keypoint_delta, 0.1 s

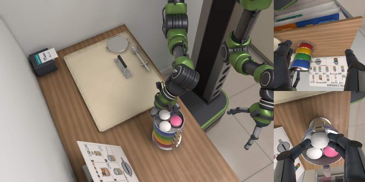R 76 948 480, 2 100 0, 92 -2 39, 40, tips 0 -29 145, 12 28 147, -12 28 146. L 364 936 404, -41 91 -8, 19 0 -98, 126, tips 0 75 145, 12 -74 147, -12 -74 147. Base. Camera 1139, -3 85 53, 100 4 0

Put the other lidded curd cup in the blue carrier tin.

R500505500513499506486500495t500509498i500493498m500494499 L500500500500500500500500500 B500500500
